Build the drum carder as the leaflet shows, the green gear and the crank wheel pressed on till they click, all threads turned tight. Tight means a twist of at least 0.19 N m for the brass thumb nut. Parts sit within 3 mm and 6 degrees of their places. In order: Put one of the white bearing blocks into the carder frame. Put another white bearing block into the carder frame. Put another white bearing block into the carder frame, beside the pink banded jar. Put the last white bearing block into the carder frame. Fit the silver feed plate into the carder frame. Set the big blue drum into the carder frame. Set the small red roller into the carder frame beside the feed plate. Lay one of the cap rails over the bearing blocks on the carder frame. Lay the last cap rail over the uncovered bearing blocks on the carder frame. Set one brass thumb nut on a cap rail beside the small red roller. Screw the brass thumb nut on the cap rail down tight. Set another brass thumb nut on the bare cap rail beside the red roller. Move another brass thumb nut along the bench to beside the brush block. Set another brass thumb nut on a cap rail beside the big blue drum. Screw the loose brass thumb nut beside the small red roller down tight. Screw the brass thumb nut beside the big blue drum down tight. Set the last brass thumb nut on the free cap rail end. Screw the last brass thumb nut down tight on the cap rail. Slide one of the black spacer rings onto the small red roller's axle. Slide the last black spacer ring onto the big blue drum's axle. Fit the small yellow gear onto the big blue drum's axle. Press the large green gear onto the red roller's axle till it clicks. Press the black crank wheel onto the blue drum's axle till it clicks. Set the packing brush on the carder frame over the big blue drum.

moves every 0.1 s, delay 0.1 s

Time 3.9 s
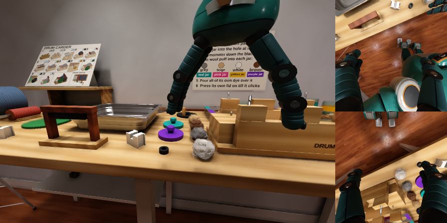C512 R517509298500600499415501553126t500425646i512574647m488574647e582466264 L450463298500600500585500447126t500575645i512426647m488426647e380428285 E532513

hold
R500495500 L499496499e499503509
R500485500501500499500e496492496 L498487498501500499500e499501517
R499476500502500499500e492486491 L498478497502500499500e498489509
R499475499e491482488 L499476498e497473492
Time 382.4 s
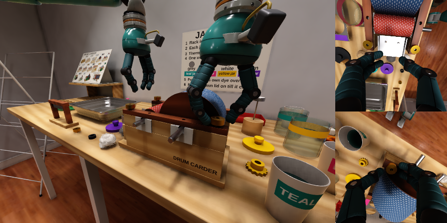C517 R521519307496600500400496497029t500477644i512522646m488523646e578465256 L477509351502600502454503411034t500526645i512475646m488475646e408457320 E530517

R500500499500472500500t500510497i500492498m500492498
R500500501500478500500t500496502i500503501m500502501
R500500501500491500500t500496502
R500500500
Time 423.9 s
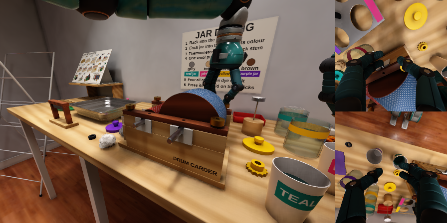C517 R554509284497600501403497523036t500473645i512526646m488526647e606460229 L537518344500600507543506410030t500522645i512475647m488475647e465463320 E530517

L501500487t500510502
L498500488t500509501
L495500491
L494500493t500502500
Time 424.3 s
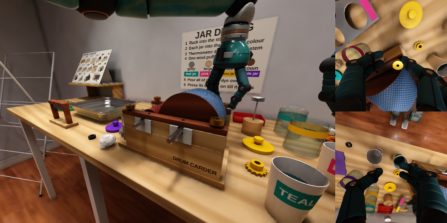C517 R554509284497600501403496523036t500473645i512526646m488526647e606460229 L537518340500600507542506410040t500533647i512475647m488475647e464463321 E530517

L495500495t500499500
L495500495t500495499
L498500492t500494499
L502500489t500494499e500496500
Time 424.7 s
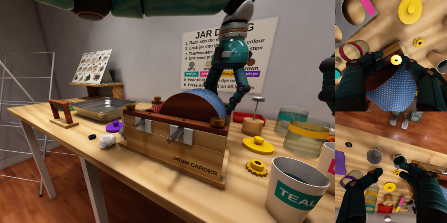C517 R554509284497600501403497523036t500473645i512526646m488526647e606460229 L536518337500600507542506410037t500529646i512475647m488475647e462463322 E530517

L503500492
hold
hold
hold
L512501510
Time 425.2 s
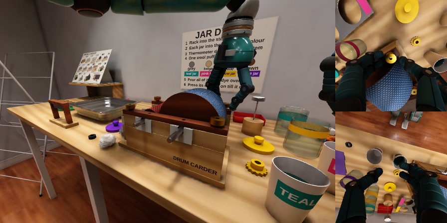C517 R554509284497600501403497523036t500473645i512526646m488526647e606460229 L536518335500600507542506409034t500526646i512475647m488475647e462462322 E530517

L521500520
L510500529
L492500532
L475500520
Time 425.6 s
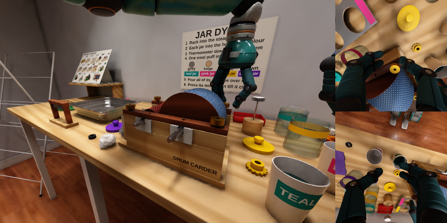C517 R554509284497600501403496523036t500473645i512526646m488526647e606460229 L540518345500600506542506410034t500526645i512475647m488475647e468463319 E530517

L469500504
L481499494
L497500492
L507500495
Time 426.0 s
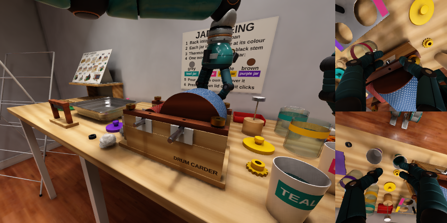C517 R554509284497600501403497523036t500473645i512526646m488526647e606460229 L531518347500600507542506410033t500525645i512475647m488475647e460462323 E530517

L510500498
L511500499t500504501
L511501497t500506501
L510501494t500507502
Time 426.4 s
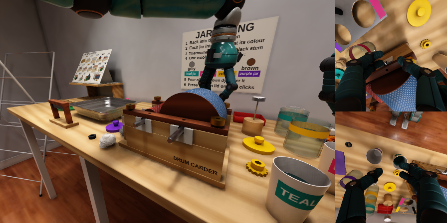C517 R554509284497600501403497523036t500473645i512526646m488526647e606460229 L535518346500600507542506410030t500522644i512475647m488475647e463462321 E530517

L509501492t500508502
L507501490t500509502
L504501488t500510502
L501501487t500511502
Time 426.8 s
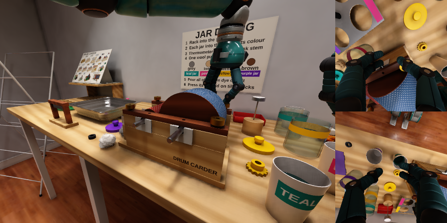C517 R554509284497600501403497523036t500473645i512526646m488526647e606460229 L538518344500600507543506410031t500523645i512475647m488475647e465462320 E530517

L498501488t500511502
L495500491
L494500493
L494501495t500499500
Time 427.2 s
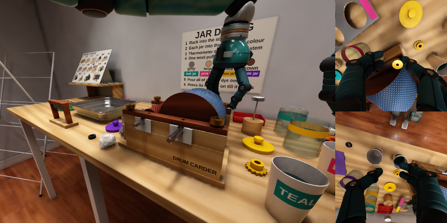C517 R554509284497600501403497523036t500473645i512526646m488526647e606460229 L537518340500600507542506410041t500533647i512475647m488475647e463462321 E530517

L495501496t500495499
L499500492t500493499
L504500489t500493499
L514500501t500495499
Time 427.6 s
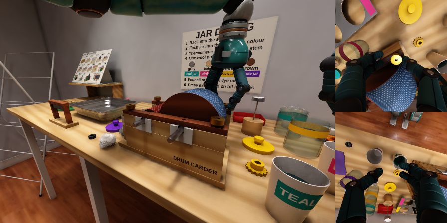C517 R554509284497600501403497523036t500473645i512526646m488526647e606460229 L536518336500600507542506410036t500528646i512475647m488475647e462462322 E530517

L521500517t500498500
L510500529
L492500532
L475499520
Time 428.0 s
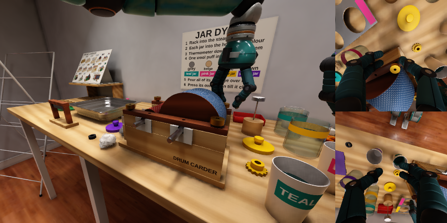C517 R554509284497600501403496523036t500473645i512526646m488526647e606460229 L540518345500600506542506409034t500526646i512475647m488475647e468463319 E530517

L469500503
L481500494
L497501492
L507500495
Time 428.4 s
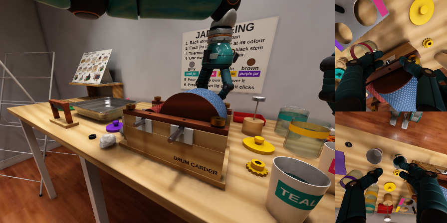C517 R554509284497600501403497523036t500473645i512526646m488526647e606460229 L532518346500600507542506410032t500524645i512475647m488475647e460462323 E530517

L510500498t500502500
L511500499t500505501
L511500497t500506501
L511500494t500507501
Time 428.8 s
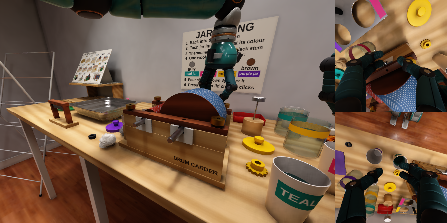C517 R554509284497600501403497523036t500473645i512526646m488526647e606460229 L534518346500600507542506410030t500522645i512475647m488475647e463462321 E530517

L509501492t500508501
L506501490t500509502
L504501489t500510502
L501501487t500511502
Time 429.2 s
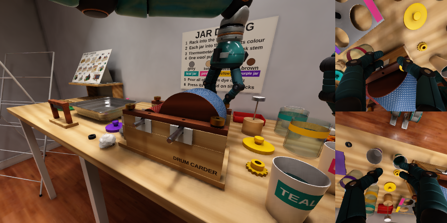C517 R554509284497600501403497523036t500473645i512526646m488526647e606460229 L537518344500600507543506410030t500522644i512475647m488475647e465462320 E530517

L499501487t500511502
L495501490
L494500494
L494500496t500497500
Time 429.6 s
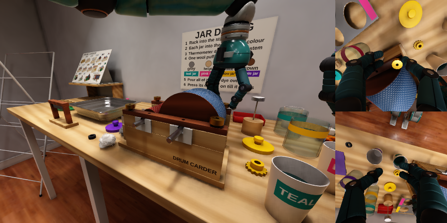C517 R554509284497600501403497523036t500473645i512526646m488526647e606460229 L537518340500600507542506410041t500533646i512475647m488475647e463462321 E530517

L495500495t500494499
L498500491t500493499
L503500490t500493499
L514500502
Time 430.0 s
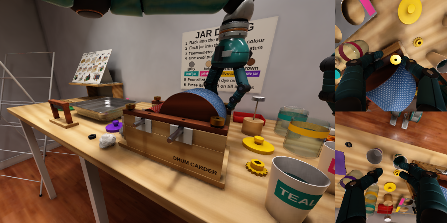C517 R554509284497600501403497523036t500473645i512526646m488526647e606460229 L536518337500600507542506410036t500528646i512475647m488475647e462462322 E530517

L521500517t500499500
L510501529
L492500532
L475499520
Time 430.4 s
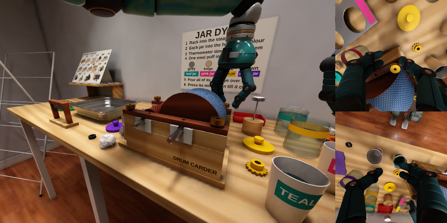C517 R554509284497600501403496523036t500473645i512526646m488526647e606460229 L540518345499600506542506410034t500526646i512475647m488475647e468463319 E530517

L470499503
L481500493
L497501491
L507500496
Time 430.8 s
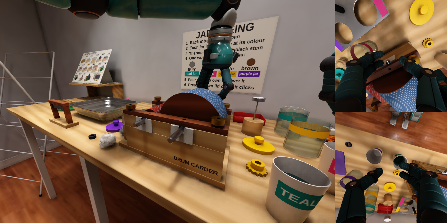C517 R554509284497600501403497523036t500473645i512526646m488526647e606460229 L531518346500600507542506410032t500524645i512475647m488475647e460462323 E530517

L510500499
L511500499t500504501
L511500497t500505501
L511501494t500506501
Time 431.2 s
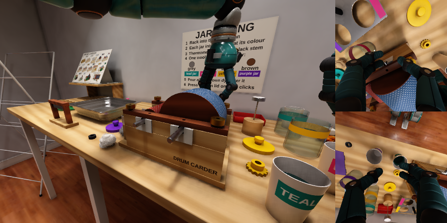C517 R554509284497600501403497523036t500473645i512526646m488526647e606460229 L535518346500600507542506410030t500522645i512475647m488475647e463462321 E530517

L509501492t500507501
L506501490t500508502
L504501489t500510502
L501501488t500511502
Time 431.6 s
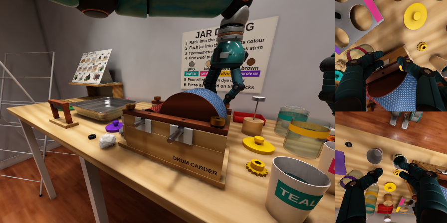C517 R554509284497600501403497523036t500473645i512526646m488526647e606460229 L538518344500600507543506410030t500522644i512475647m488475647e465462320 E530517

L499501487t500511502
L495501490t500509502
L493500493t500504501
L494500495t500500501
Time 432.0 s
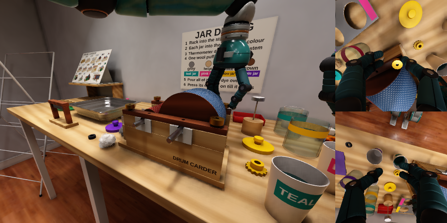C517 R554509284497600501403496523036t500473645i512526646m488526647e606460229 L537518340500600507542506410041t500533647i512475647m488475647e463462321 E530517

L495500495t500495499
L499500492t500493499
L502500488t500493498
L503500491t500495499
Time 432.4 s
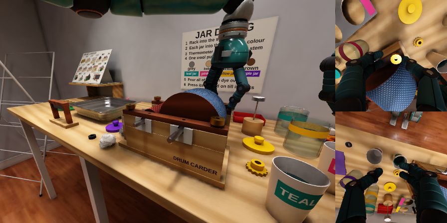C517 R554509284497600501403497523036t500473645i512526646m488526647e606460229 L536518337500600507542506410037t500529646i512475647m488475647e462462322 E530517

hold
Lt500499500
hold
L502500501
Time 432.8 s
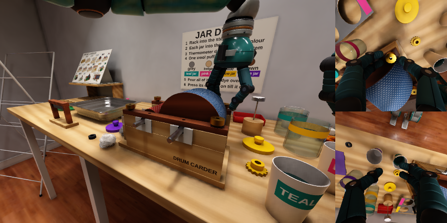C517 R554509284497600501403497523036t500473645i512526646m488526647e606460229 L536518335500600507542506409034t500526645i512475647m488475647e462462322 E530517

L510500505
L518501511
L515501519
L505500525
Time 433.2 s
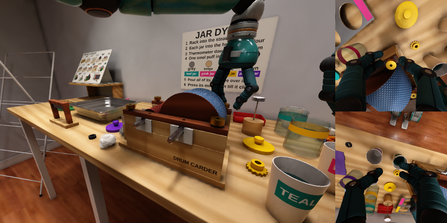C517 R554509284497600501403497523036t500473645i512526646m488526647e606460229 L542518341500600506542506410034t500526645i512475647m488475647e469463319 E530517

L492499524
L483500517
L484500505
L492500495
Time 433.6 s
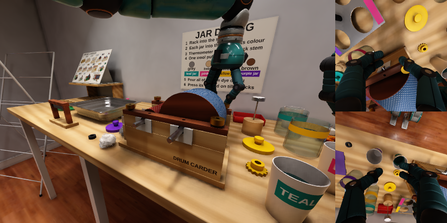C517 R554509284497600501403497523036t500473645i512526646m488526647e606460229 L536518347500600507542506410033t500525645i512475647m488475647e466463321 E530517

L500500492
L504501491t500502500
L504500489
L503500489t500506501
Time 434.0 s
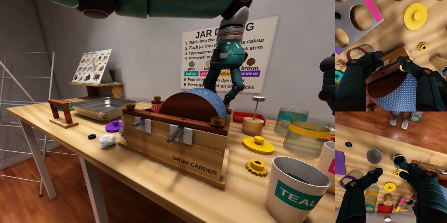C517 R554509284497600501403497523036t500473645i512526646m488526647e606460229 L537518344500600507543506410029t500521644i512475647m488475647e465463321 E530517

L501501488
L498500487t500509502
L495500489t500509502
L492501491t500507502
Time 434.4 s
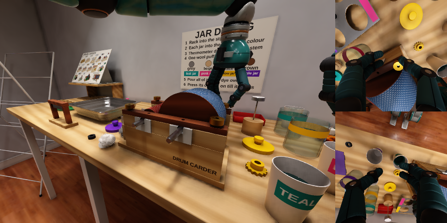C517 R554509284497600501403496523036t500473645i512526646m488526647e606460229 L538518340500600507543506410037t500529646i512475647m488475647e464462321 E530517

L492501494
L493501496t500499500
L498501492t500497499
L504500489t500496499
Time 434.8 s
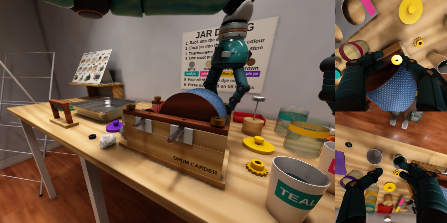C517 R554509284497600501403497523036t500473645i512526646m488526647e606460229 L536518337500600507542506410038t500530646i512475647m488475647e462462322 E530517

L513500496t500496499
L520500507t500496500
L516500519t500497500
L505500526
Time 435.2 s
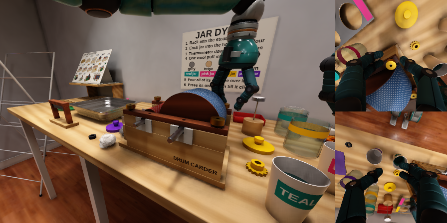C517 R554509284497600501403497523036t500473645i512526646m488526647e606460229 L542518340500600506542506409035t500527646i512475647m488475647e469463319 E530517

L491500524
L483500516
L485499505
L492500495
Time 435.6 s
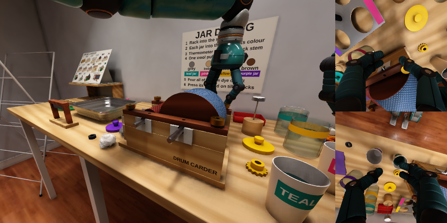C517 R554509284497600501403497523036t500473645i512526646m488526647e606460229 L537518346500600507542506409034t500526646i512475647m488475647e466463321 E530517

L500500491
L503501491
L504500490t500504500
L503500489t500506501
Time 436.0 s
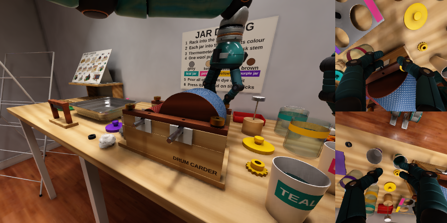C517 R554509284497600501403497523036t500473645i512526646m488526647e606460229 L537518344500600507543506410028t500520644i512475647m488475647e465463320 E530517

L501500488t500508501
L498500487t500510502
L495500488t500510502
L492501490t500508501
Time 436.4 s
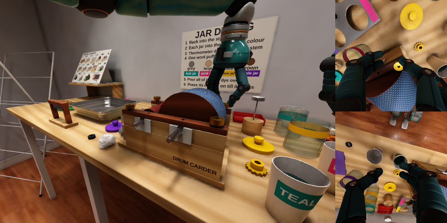C517 R554509284497600501403496523036t500473645i512526646m488526647e606460229 L537518340500600507542506410038t500530646i512475647m488475647e464462321 E530517

L492501494
L493501496t500499500
L498500493
L503500488t500496500
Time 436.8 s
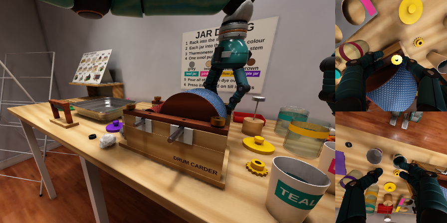C517 R554509284497600501403497523036t500473645i512526646m488526647e606460229 L535518338500600507542506410039t500531646i512475647m488475647e462462322 E530517

L503500490t500496500
Lt500496499
L500500500
hold
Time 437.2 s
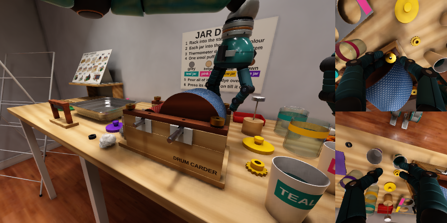C517 R554509284497600501403497523036t500473645i512526646m488526647e606460229 L536518335500600507542506409035t500527645i512475647m488475647e462462322 E530517

L502500501
L507500502
L512500505
L511500510
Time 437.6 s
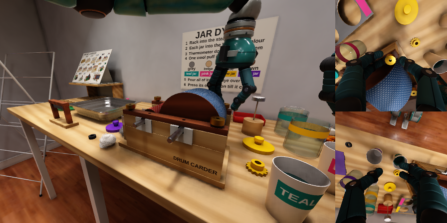C517 R554509284497600501403497523036t500473645i512526646m488526647e606460229 L539518336500600506542506410034t500526645i512475647m488475647e465462321 E530517

L505500514
L496500512
L490500506
L491500500
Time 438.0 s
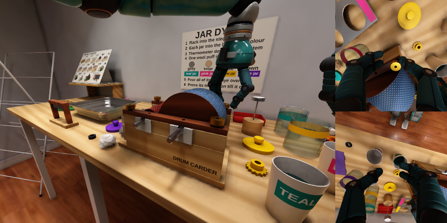C517 R554509284497600501403497523036t500473645i512526646m488526647e606460229 L538518341500600506542506409035t500527645i512475647m488475647e465463321 E530517

L494500496t500499500
L494500496
L494500497t500497500
L493501497t500496500
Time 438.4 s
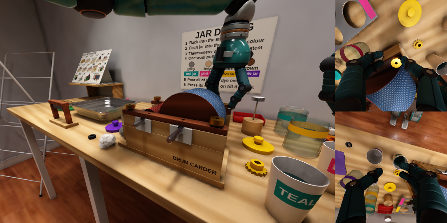C517 R554509284497600501403496523036t500473645i512526646m488526647e606460229 L537518339500600507542506410037t500529646i512475647m488475647e463462321 E530517

L494501497
L497501493t500495499
L500501489t500494499
L502500492t500495499
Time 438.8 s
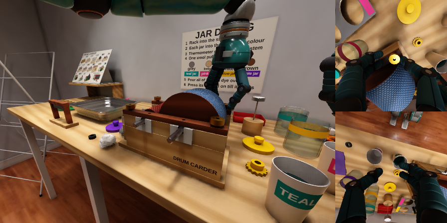C517 R554509284497600501403497523036t500473645i512526646m488526647e606460229 L536518336500600507542506410033t500525646i512475647m488475647e462462322 E530517

Lt500500499
Lt500502500
hold
Lt500500501i500501500m500501500
L501501500t500494499i500505499m500505499
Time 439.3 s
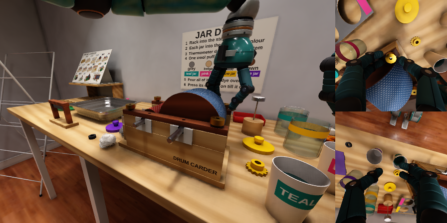C517 R554509284497600501403497523036t500473645i512526646m488526647e606460229 L536518335500600507542506409033t500525645i512475647m488475647e462462322 E530517

L503502500500497500500t500499500i500501500m500501500
L503501500500484500500i500501500m500501500
L502500501500472500500
L500500501500478500500
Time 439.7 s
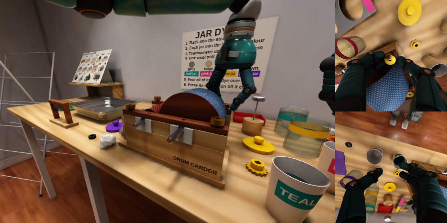C517 R554509284497600501403497523036t500473645i512526646m488526647e606460229 L537518335499600506561506421030t500524645i512477646m488477646e464462321 E530517

L500501500500491500500
hold
hold
Lt500496500i500504500m500504500
Li500505500m500505500
